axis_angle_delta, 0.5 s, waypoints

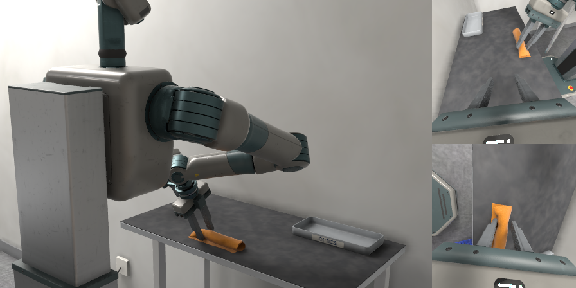R 457 43 26, 44 -3 -90, 90 -7 44, 40. L 578 232 99, -5 -71 -71, -100 7 0, 60. Base. Camera -787 -949 677, 78 59 -22, 61 -80 0

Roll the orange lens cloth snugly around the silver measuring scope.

right position: -0.4 -3.4 1.3; rotation: 0.06 1.00 0.00 21.5; gripper: 5.0
left position: 0.0 0.0 0.0; rotation: -0.20 0.98 0.06 0.1
base: 0.0 0.0 0.0
